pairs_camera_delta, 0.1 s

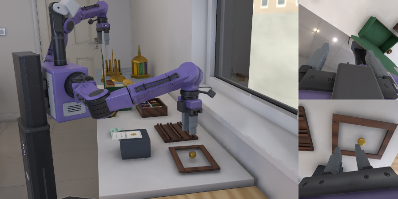R 150 112 1154, 2 97 26, 44 22 -87, 35. L -295 -369 1986, 2 97 25, 54 20 -81, 94. Base. Camera 509, -2 -97 -25

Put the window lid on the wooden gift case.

R: position x=+7 y=+21 z=-31 rotation rx=+0.1 ry=+12.1 rz=+3.1 | L: position x=+0 y=+0 z=+0 | base forward=+0 left=+0 turn_left=+0.0
